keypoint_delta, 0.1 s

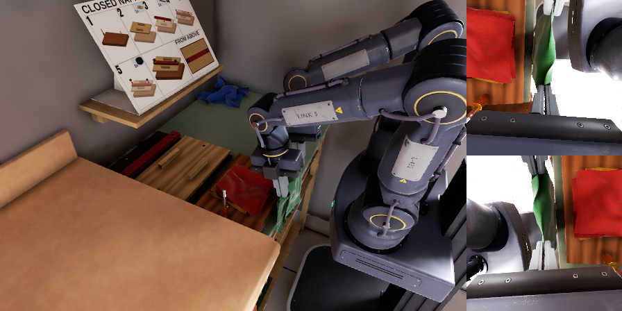R 191 540 673, 12 96 -25, -86 23 46, 2. L 129 540 557, 24 97 -3, 86 -23 -45, 2. Base. Camera 680, 1 61 79, 100 -1 0

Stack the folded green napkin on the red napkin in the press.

R478503512498500501506498497 L478503512498500501506498496 B500500500
